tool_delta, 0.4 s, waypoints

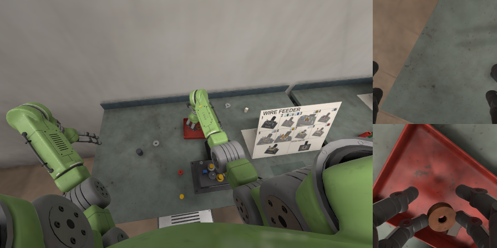R 59 772 468, 0 100 0, 79 0 61, 43, tips 18 -26 147, 18 33 150, -18 33 150, -18 -15 144. L -472 620 253, 0 100 0, 80 0 61, 126, tips 18 74 147, 18 -74 147, -18 -74 147, -18 74 147. Base. Head -8 58. Camera 825, 0 85 53, 100 0 0

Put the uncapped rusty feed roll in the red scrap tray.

R500500510500500501499t500500500i500500500m500487498r500512495 L499500500500500500500 B500500500 E499499
